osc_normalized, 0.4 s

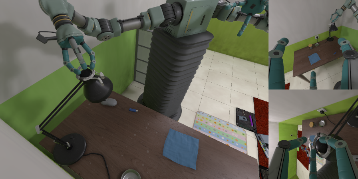R 285 -747 475, 74 12 -67, -68 7 -73, 41, tips 0 -29 146, 25 14 146, -25 14 146. L 366 -38 592, 32 -90 -29, -88 -40 26, 142, tips 0 82 147, 71 -41 147, -71 -41 147. Camera 707 -782 773, -60 35 -72, 47 88 5

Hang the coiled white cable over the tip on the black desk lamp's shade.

[-0.001, -0.006, -0.008, 0.145, 0.002, 0.031, 0.41, 0.000, 0.000, 0.000, 0.000, 0.000, 0.000, 0.000, 0.000, 0.000, 0.000, 0.000, 0.000, 0.000, 0.000, 0.000, -1.00, 0.000, 0.000, 0.000, 0.000, 0.000, 0.000, 0.000, 0.000, 0.000]
